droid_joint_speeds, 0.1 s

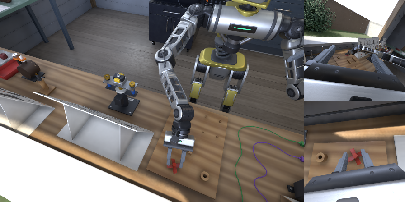R joints 69 20 -74 54 -131 52 34, 702 -157 46, 62 6 -78, 10 -100 0, 40. L joints 26 26 19 138 -101 80 0, 404 177 364, 66 -75 -7, -74 -66 10, 110. Torso joints 399. Base. Camera 952 -175 716, -61 -19 -77, -30 95 0

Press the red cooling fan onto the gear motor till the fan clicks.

[-0.04, -0.03, -0.01, -0.08, -0.01, -0.07, -0.02, 0.64, 0.00, 0.00, 0.00, 0.00, 0.00, 0.00, 0.00, 0.00, 0.000, 0.000, 0.000, 0.00]
